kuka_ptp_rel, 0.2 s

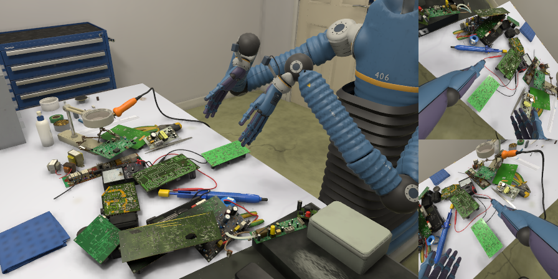R joints 58 43 -32 125 53 -102 131, 699 -183 202, 31 70 -64, 47 -70 -54, 31, tips 62 120 84, 27 161 111, 4 172 118, -18 163 112. L joints 61 12 -44 117 36 -99 150, 700 -149 212, 31 -87 -39, -47 -50 73, 32, tips 62 -120 84, 27 -161 111, 4 -172 118, -18 -163 112. Torso joints 228. Camera 1350 684 666, -47 -74 -48, -84 55 -3

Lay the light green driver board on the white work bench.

END
